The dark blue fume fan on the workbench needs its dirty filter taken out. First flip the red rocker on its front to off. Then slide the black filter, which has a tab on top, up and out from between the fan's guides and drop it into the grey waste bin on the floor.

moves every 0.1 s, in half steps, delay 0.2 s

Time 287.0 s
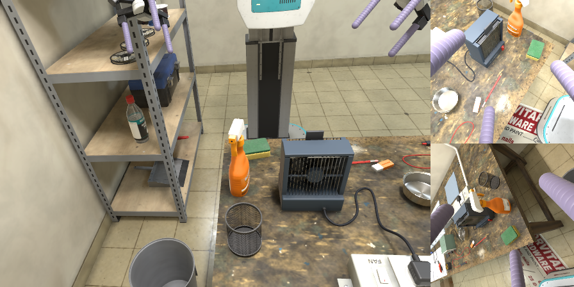C538 R453565444520562424402516488116e504462533 L593565426433562460438481576116e692513531

R500498502 L500498502
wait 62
R502500502 L498500502
R518504493498492500500 L490512500496502498500
R539510480498484502500 L478526497492504496500
R560516465498476502500 L464546490490508492500
R578520454498468504491 L457558486486510489488
R584524450498466504500 L455564486484512489500
R586522450498466504477 L455564488484512491468
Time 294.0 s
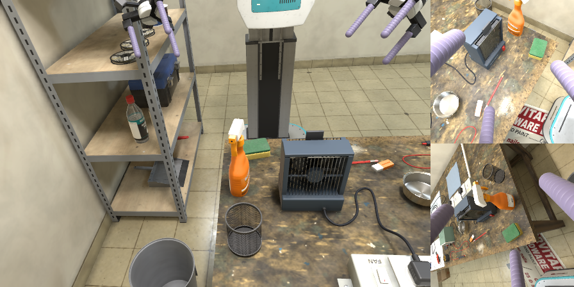C538 R461567439528562426404515477116e503463530 L588571425433563460440487579116e690512527

R586520450496466504500 L454562490482510491500
R584520450496464502484 L454562492482510489477
R582522452498464502500 L452562492484512489500
R580522450498466504484e500540450 L451564488484512489476
R582522450496466504500e504544450 L455564488482510489500
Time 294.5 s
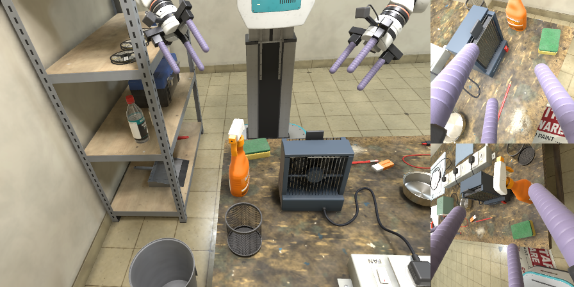C538 R485574424548562438417511446079e502469521 L576589420435563458449505586068e681512513

R584522452496466502485e502546450 L456562490482510489476
R580520456496468502500 L454560492482512489500
R578520456496468504487 L454560492483512487472e395474443
R580522458498468504500 L456560492485510487500
R582522460498468502500 L456558492484510489500
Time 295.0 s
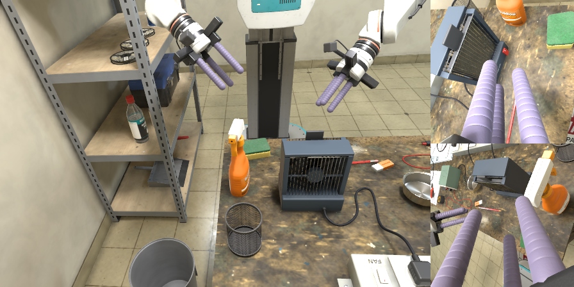C538 R508580410564562455438507422050e503480509 L562608417437563455460523589024e661507498

R584522462496468502500 L454560494482510489500
R586524464496468504500 L454562494483510487500
R586524468496470504500 L454562494483512487500
R585524472496472502500 L456560494482512489500
R583522478498472502500 L458556494484510489500
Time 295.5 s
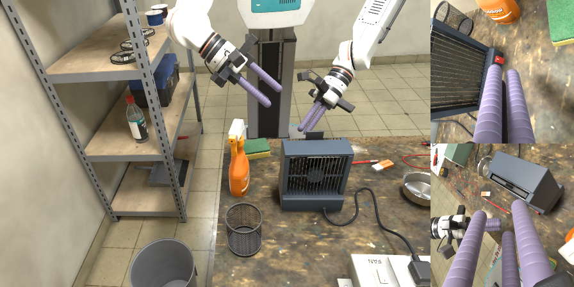C538 R530587398573564476466503406038e505496497 L549625414439563452474541587009e630505486

R577520484498474502500 L462550494486510491500
R561516489496482502500 L470540497488508491500
R544512494498488502500 L478528499490504494500
R526504499498492500500 L486514501494502498500
hold
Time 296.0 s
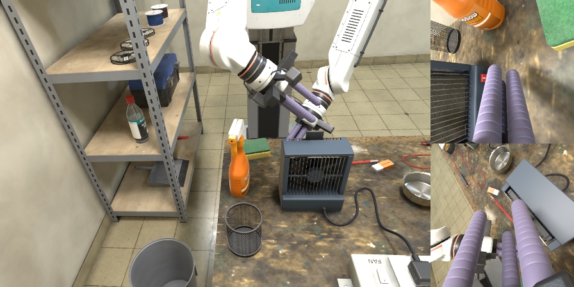C538 R551594391575566493490501401038e509516488 L538640412440562450487554583009e610515480

R502496502
hold
hold
L500498502
hold
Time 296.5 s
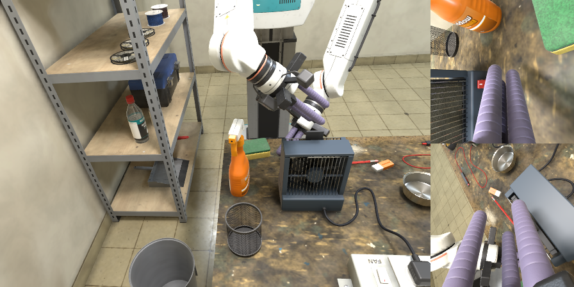C538 R555595391575566495494500400038e509519487 L537642412440561449488557582009e607516480

R500496506 L500496504
hold
hold
hold
hold
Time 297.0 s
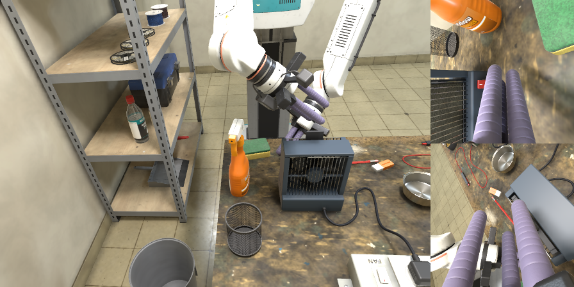C538 R555595391575565495493500400038e509519488 L537642412440561449488556582009e607516480

hold
hold
hold
hold
hold
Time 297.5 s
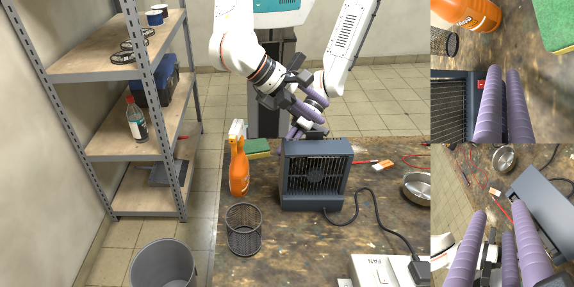C538 R555595391575565495494500400038e509519488 L537642412440561449488556582009e607516480

R500510502 L500504492
R500524502 L499512482
R500534500 L497518474e509540488
R500538500 L498520468e509544488
R500534502 L499518472e504540490
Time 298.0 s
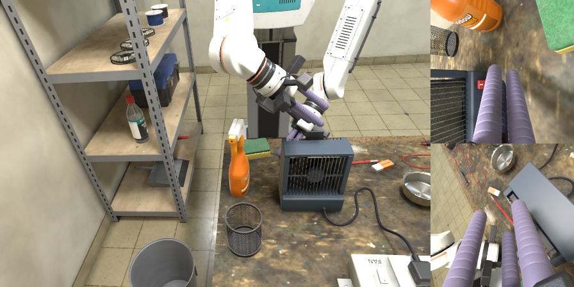C538 R555597391575566495494500400038e509521487 L536644410440561449488556582009e607518479

R500526504 L499514480e502532494
R502518506 L499508488e504524496
R502518506 L498504492e504520496
R502516504 L500502490e504520496
R500518504 L500504492e504522496
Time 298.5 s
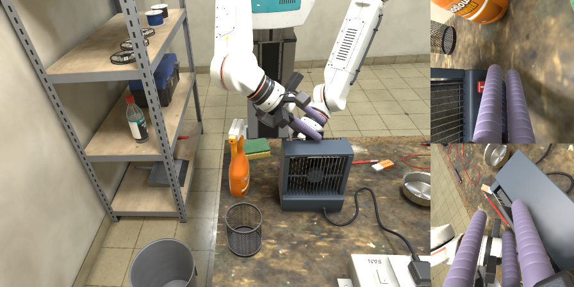C538 R554606391575565495494500400038e508526486 L536649403440562449489556582009e609526477

L500506492e506522496
R500518504 L500504490e502514498
L500504492e502514498
R500518504 L500504490e504516498
Le504514498
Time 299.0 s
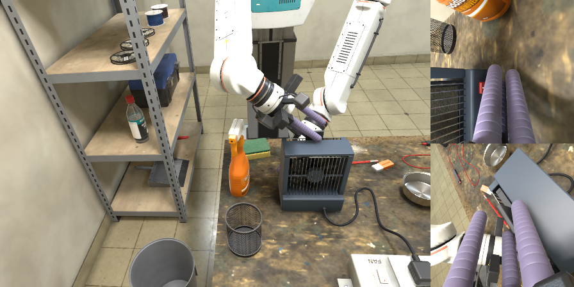C538 R555607391576564494494498400037e508527485 L535650400440561449489556582009e609530476

hold
hold
hold
hold
hold
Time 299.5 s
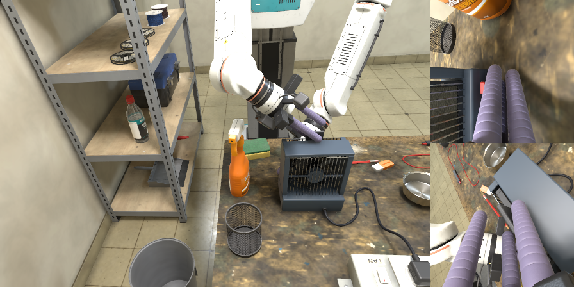C538 R555607390576564494494498400037e507528485 L535650399440561449488556582009e610531476

hold
hold
hold
hold
hold
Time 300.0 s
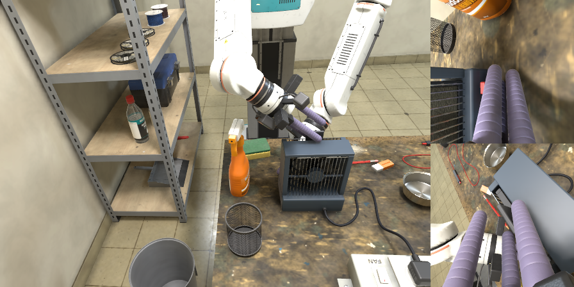C538 R555607390576564494494498400037e507528485 L535650399440561449488556582009e610531476

hold
hold
hold
hold
hold
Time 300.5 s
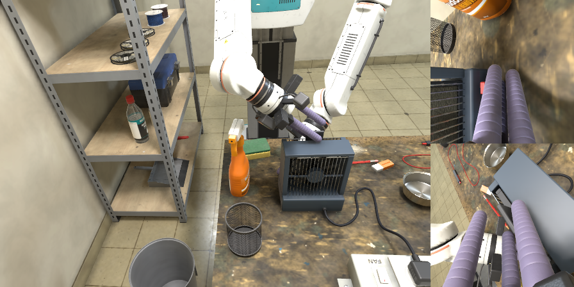C538 R555607390576564494494498400037e507528485 L535650399440561449488556582009e610531476

hold
hold
hold
hold
hold
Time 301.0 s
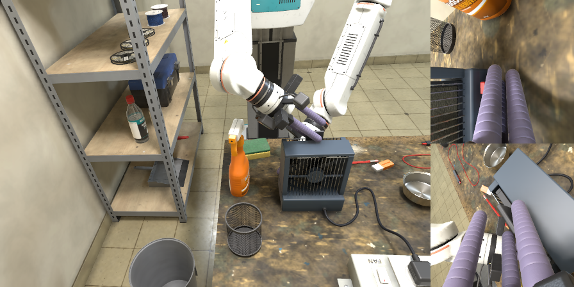C538 R555607390576564494494498400037e507528485 L535650399440561449488556582009e610531476

hold
hold
hold
hold
hold
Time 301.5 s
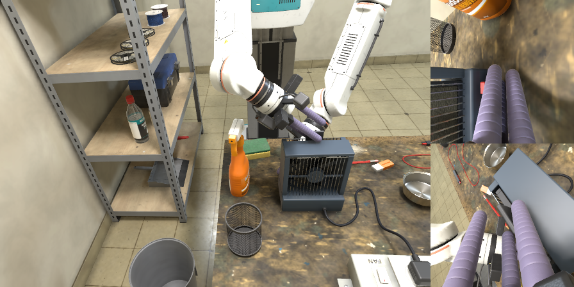C538 R555607390576564494494498400037e507528485 L535650399440561449488556582009e610531476

hold
hold
hold
hold
hold
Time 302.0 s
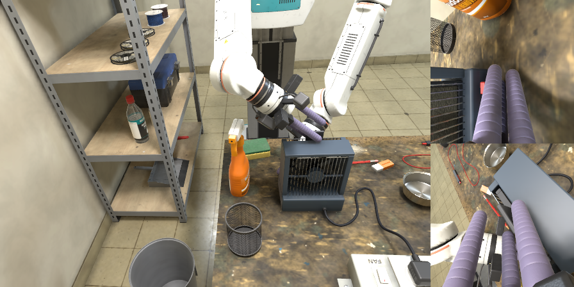C538 R555607390576564494494498400037e507528485 L535650399440561449488556582009e610531476

hold
hold
hold
hold
hold
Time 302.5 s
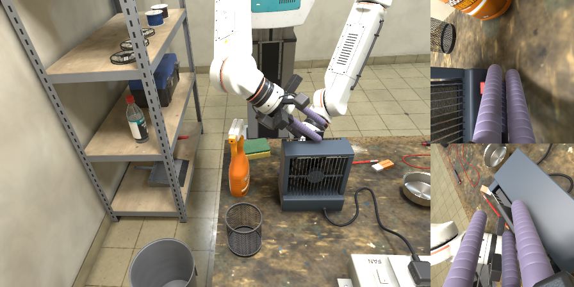C538 R555607390576564494494498400037e507528485 L535650399440561449488556582009e610531476

hold
hold
hold
hold
hold
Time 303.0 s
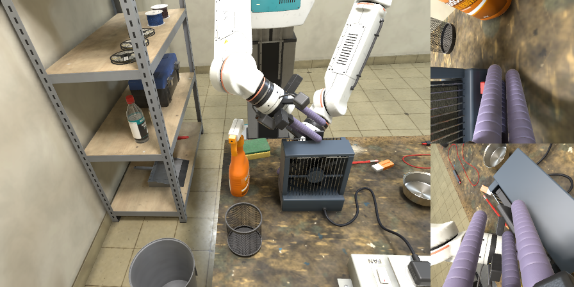C538 R555607390576564494494498400037e507528485 L535650399440562449488556582009e610531476

hold
R500506504 L502492508
R500494502 L501484518
R500492498504498504500 L503478530
R500492494502496502462 L502472536
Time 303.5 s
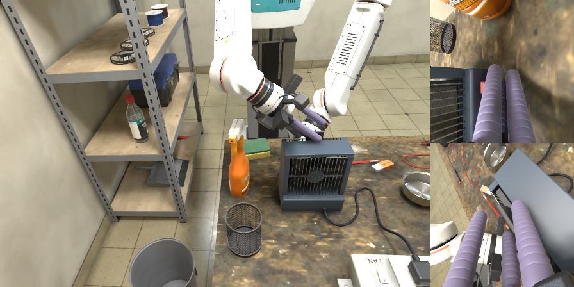C538 R555607390576565494494499400037e508528485 L536650399440561449488556582009e610530476

L502470540
R498494504 L504470540500500498500
R500478504 L504468540
R502460504 L504468540500500500520
R502436504 L508466538
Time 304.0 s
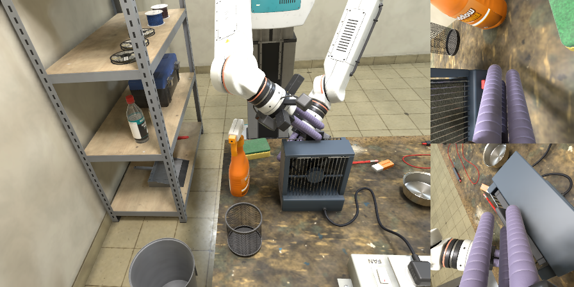C538 R554606389575566497496500400012e507531485 L537643408440562449488557582009e608518479

R502418504 L510464539500500500540
R502402504 L510464539500500500540
R502398504 L508464536500500500540
R500402504 L509468530500500500540
R500412504 L507472526500502500540
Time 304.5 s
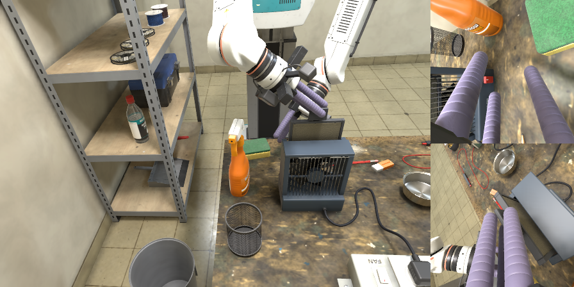C538 R554588389575566496495500400012e508520487 L539634419441562449488557582056e607506483

R502428504 L507478520500502502521
R502448504 L505484514
R502472504 L502492508500500500500
R500490504
hold
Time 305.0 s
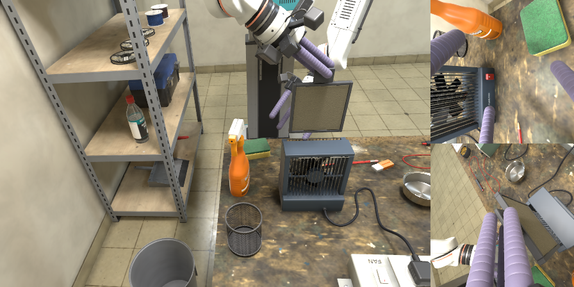C538 R554566389575566497495500400012e508512490 L541627425440561449489557582116e610499487

hold
hold
hold
R502498506
R502500506
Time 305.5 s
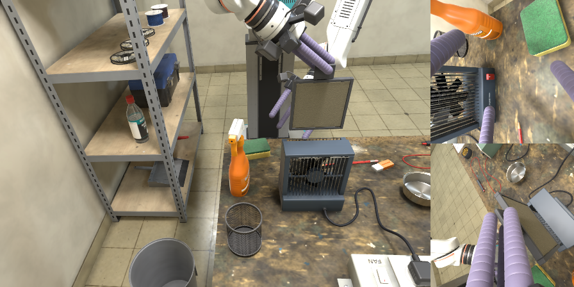C538 R554565389575566497495500400012e508512490 L541627425440562449489557582116e609498487

R502500506
hold
hold
hold
hold
